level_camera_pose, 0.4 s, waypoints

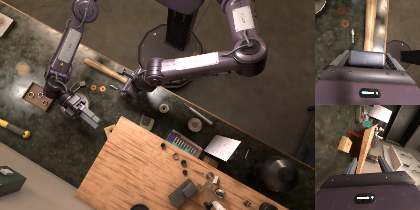R -240 841 87, 76 15 -63, 34 -92 20, 64. L -121 931 274, -41 88 23, 48 0 87, 110. Camera 949, 0 98 18, 100 0 0
R440710272576515437534408520064 L470733319459588523548500587110

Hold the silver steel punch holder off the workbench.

R439709273577516438533407516064 L470725319459588522548500588110
